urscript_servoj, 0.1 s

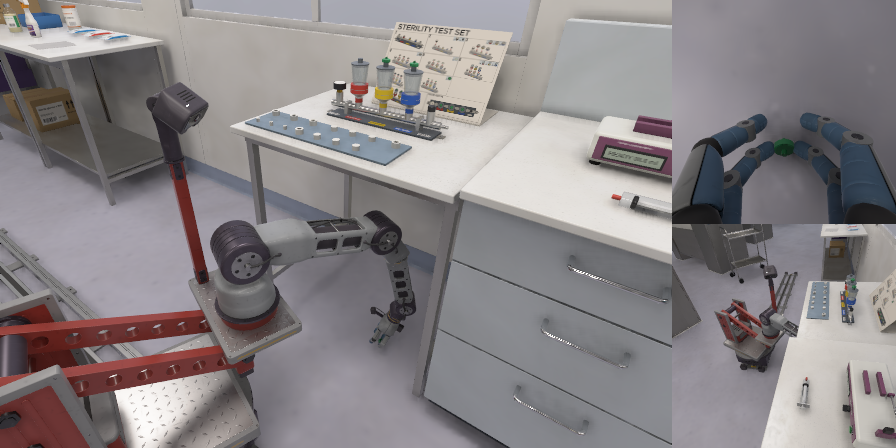R joints 6 95 70 31 32 -67, 787 18 40, -19 30 -94, 84 54 0, 36, tips 19 -26 146, 18 26 147, -18 18 148, -18 -19 148. Torso joints 20. Base. Camera 38 -804 1316, 46 70 -55, 84 -55 0
servoj([0.1013, 1.6503, 1.2224, 0.5392, 0.5645, -1.1670])
rq_move(183)
set_thumb([0.019, -0.026, 0.146])
set_index([0.018, 0.026, 0.147])
set_middle([-0.018, 0.018, 0.148])
set_ring([-0.018, -0.019, 0.148])
set_torso([0.020])
set_base([0.000, 0.000, 0.0000])

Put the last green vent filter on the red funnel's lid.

servoj([0.0972, 1.5993, 1.2993, 0.5628, 0.5432, -1.1901])
rq_move(182)
set_middle([-0.018, 0.010, 0.145])
set_ring([-0.018, -0.010, 0.145])
set_base([0.000, 0.000, 0.0002])
